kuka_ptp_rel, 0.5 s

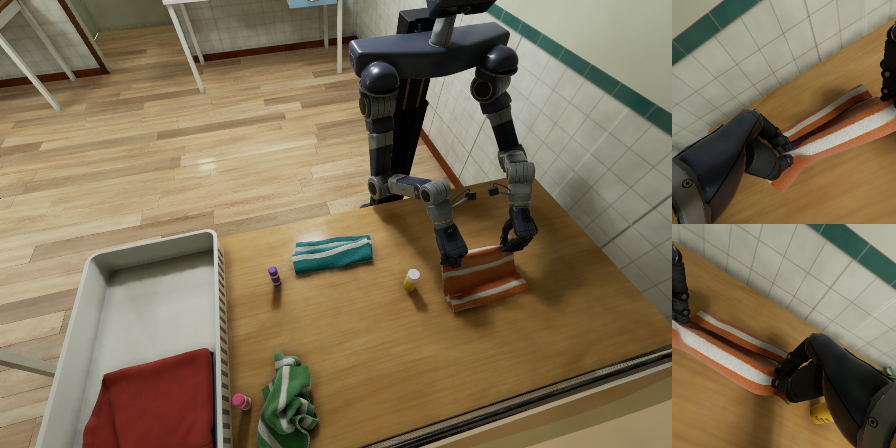R joints -5 27 -7 98 3 -79 16, 568 -96 899, 12 17 -98, 99 0 12, 4, tips 18 35 125, 22 52 126, 3 55 125, -13 48 122, -28 49 109. L joints 29 41 -58 97 17 -76 41, 569 87 899, 12 -17 -98, -99 -1 -12, 4, tips 13 -36 124, 21 -55 127, 4 -54 128, -13 -48 122, -27 -49 109. Torso joints 554. Base. Camera 931 -574 1733, -58 15 -80, 26 97 -1

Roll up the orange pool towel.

R: PTP_REL {A1 -0.87, A2 -9.28, A3 -1.78, A4 18.52, A5 -5.32, A6 4.95, A7 0.07}
R: GRIP(0.0)
R: SET_index({index_x -0.2, index_y -0.9, index_z -0.8})
L: PTP_REL {A1 5.82, A2 -8.28, A3 -4.24, A4 18.33, A5 -13.87, A6 0.45, A7 0.09}
L: GRIP(0.0)
L: SET_index({index_x -0.5, index_y 1.0, index_z -0.6})
